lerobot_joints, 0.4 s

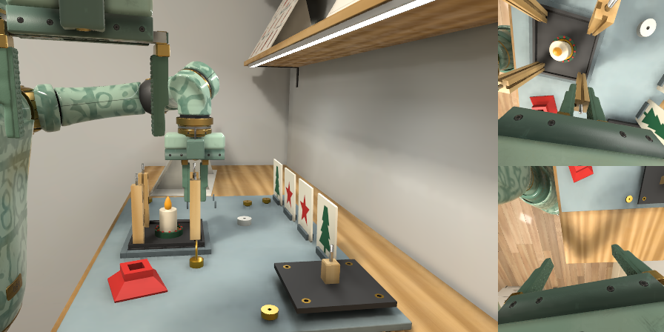R joints 137 65 -88 117 -119 150 -102, 362 -301 292, -1 1 -100, 98 18 -1, 110. L joints 107 25 -88 102 -121 115 -51, 466 73 124, 0 0 -100, 100 0 0, 19. Torso joints 275. Base. Camera 447 -678 322, 16 97 -18, 99 -16 2
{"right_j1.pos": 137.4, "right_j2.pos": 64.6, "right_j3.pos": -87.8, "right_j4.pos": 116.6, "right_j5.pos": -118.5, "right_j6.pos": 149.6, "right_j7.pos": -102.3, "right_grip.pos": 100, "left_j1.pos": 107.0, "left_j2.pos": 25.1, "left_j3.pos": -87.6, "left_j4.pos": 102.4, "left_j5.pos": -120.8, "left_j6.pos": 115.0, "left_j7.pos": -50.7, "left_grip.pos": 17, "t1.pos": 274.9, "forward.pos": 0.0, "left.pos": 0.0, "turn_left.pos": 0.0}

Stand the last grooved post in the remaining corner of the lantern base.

{"right_j1.pos": 137.4, "right_j2.pos": 64.6, "right_j3.pos": -87.8, "right_j4.pos": 116.6, "right_j5.pos": -118.5, "right_j6.pos": 149.6, "right_j7.pos": -102.2, "right_grip.pos": 100, "left_j1.pos": 105.9, "left_j2.pos": 25.4, "left_j3.pos": -88.0, "left_j4.pos": 102.8, "left_j5.pos": -121.4, "left_j6.pos": 113.9, "left_j7.pos": -50.1, "left_grip.pos": 0, "t1.pos": 275.0, "forward.pos": 0.0, "left.pos": -0.2, "turn_left.pos": 0.0}
